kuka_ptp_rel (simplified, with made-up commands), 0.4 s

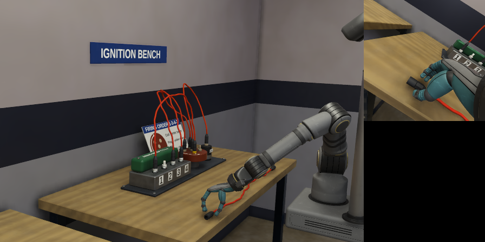R joints -105 40 -53 109 -21 12 95, 375 410 24, 13 30 -95, 99 -3 13, 33, tips 13 16 104, 18 62 105, 3 62 105. Torso joints 525. Base. Camera -188 1631 556, 48 -86 -16, -87 -50 3

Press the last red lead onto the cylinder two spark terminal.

PTP_REL {A1 0.37, A2 0.76, A3 0.32, A4 -0.28, A5 0.34, A6 -0.38, A7 0.10}
GRIP(19.3)
SET_thumb({thumb_x 0.1, thumb_y 3.4, thumb_z 0.0})
SET_index({index_x 0.0, index_y -6.6, index_z 0.0})
SET_middle({middle_x 0.0, middle_y -6.6, middle_z 0.0})
